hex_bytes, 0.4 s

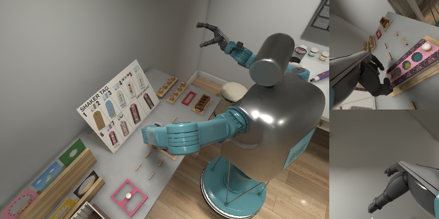R 173 552 885, -100 -5 -7, -5 -33 94, 96, tips 15 -12 123, 21 106 124, 4 106 125. L -50 932 556, -23 97 9, -39 -1 -92, 16, tips 17 -26 107, 18 -69 108, 7 -44 70. Base. Camera 975, 0 79 62, 100 0 0

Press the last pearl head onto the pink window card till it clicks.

80080080080080080000080080080080080080080080080083F6104E17F773F7FED7A80080080080080080080080380F800800800
